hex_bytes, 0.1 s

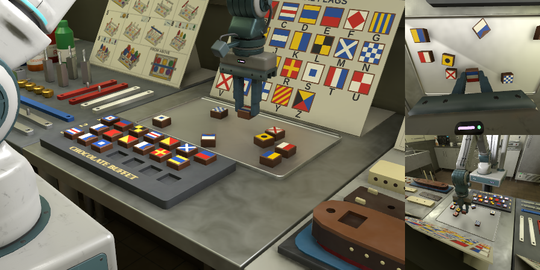R 89 362 958, 1 100 1, -79 0 61, 29. Camera 423, -1 41 91, 100 2 0

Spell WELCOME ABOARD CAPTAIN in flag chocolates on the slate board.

8F589A7D27F980968BFFF
